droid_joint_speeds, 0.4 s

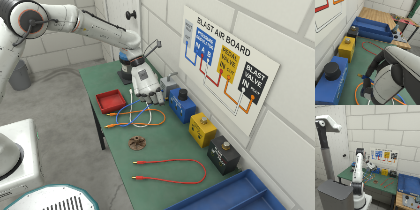R joints -20 39 86 -67 81 130, 714 54 111, 35 -6 -93, -24 -97 -3, 0, tips 25 53 154, 27 79 157, 9 64 89, -14 61 80, -32 59 72. Torso joints 513. Base. Camera 353 -635 796, 33 66 -67, 90 -44 1

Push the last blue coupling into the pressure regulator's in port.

[-0.06, 0.13, 0.05, -0.05, -0.39, -0.09, 1.00, 0.000, 0.000, 0.000, 0.000, 0.000, 0.000, 0.000, 0.000, 0.000, 0.000, 0.000, 0.000, 0.000, 0.000, 0.000, 0.000, 0.000, 0.000, 0.000]
